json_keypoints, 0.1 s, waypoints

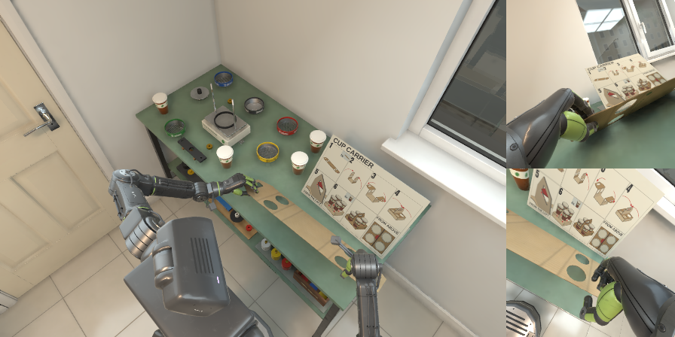R 467 -196 150, -25 12 -96, 97 1 -25, 18, tips 17 24 107, 17 70 108, 7 43 74, -10 40 66, -21 39 60. L 490 272 86, 54 -53 -65, -71 12 -70, 0, tips 16 -40 124, 21 -52 125, 4 -53 125, -13 -48 122, -27 -50 110. Base. Camera -12 -273 1266, 40 43 -81, 71 -70 -3
{"right": {"points": [496.7, -211.3, 265.0, 448.3, -196.6, 154.5, 484.8, -196.2, 145.1], "thumb": [16.7, 23.9, 106.6], "index": [17.0, 69.7, 107.8], "middle": [6.6, 43.3, 73.6], "ring": [-9.5, 40.4, 66.2], "little": [-20.9, 38.8, 59.8]}, "left": {"points": [424.3, 336.2, 164.0, 482.5, 273.4, 79.3, 496.6, 271.0, 93.2], "thumb": [15.8, -39.5, 123.6], "index": [20.7, -52.4, 125.3], "middle": [4.4, -53.1, 124.9], "ring": [-12.5, -48.5, 121.6], "little": [-27.2, -50.2, 109.6]}, "base": [0.0, 0.0, 0.000]}

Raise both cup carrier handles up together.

{"right": {"points": [497.8, -210.2, 263.8, 448.3, -196.0, 153.8, 485.0, -195.5, 143.9], "thumb": [17.0, 23.5, 106.5], "index": [17.5, 69.4, 107.8], "middle": [6.6, 43.3, 73.7], "ring": [-9.6, 40.6, 65.8], "little": [-20.7, 38.7, 59.8]}, "left": {"points": [425.8, 336.8, 166.2, 484.3, 273.3, 82.3, 498.6, 271.3, 96.1], "thumb": [17.7, -50.5, 119.8], "index": [20.1, -44.6, 122.2], "middle": [4.6, -49.5, 123.0], "little": [-27.1, -50.2, 109.6]}, "base": [0.1, 0.6, 0.000]}
